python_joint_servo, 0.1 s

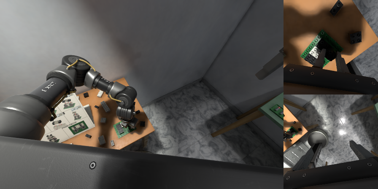R joints 159 47 -128 126 -81 44 147, 369 -351 521, 0 0 -100, 18 -98 0, 110. L joints 72 12 -116 112 -68 -28 -16, 339 106 44, 0 0 -100, -43 -90 0, 31. Torso joints 835. Camera 118 7 738, 55 6 -83, 10 -99 0
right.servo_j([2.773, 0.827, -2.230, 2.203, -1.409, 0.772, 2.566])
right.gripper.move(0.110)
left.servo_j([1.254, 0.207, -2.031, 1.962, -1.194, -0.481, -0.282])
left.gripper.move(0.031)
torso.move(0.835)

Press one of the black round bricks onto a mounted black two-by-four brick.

right.servo_j([2.772, 0.824, -2.230, 2.197, -1.411, 0.774, 2.561])
left.servo_j([1.254, 0.206, -2.032, 1.961, -1.194, -0.483, -0.282])
left.gripper.move(0.000)
torso.move(0.834)
